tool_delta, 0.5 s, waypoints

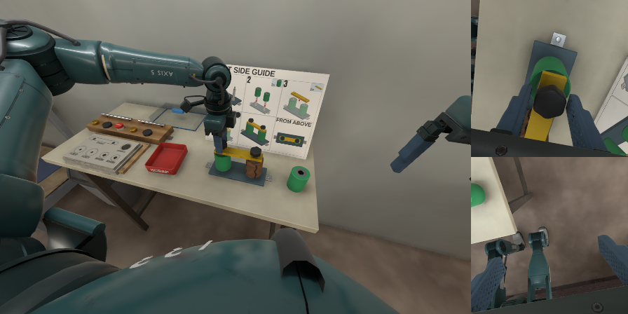R 351 221 177, 0 100 -1, 96 0 -27, 110. L -44 346 390, 1 100 0, 22 0 97, 42. Base. Head 16 46. Camera 468, 0 72 69, 100 0 0

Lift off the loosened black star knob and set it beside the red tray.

R500500500 L500500498499500531501 B500500500 E500500
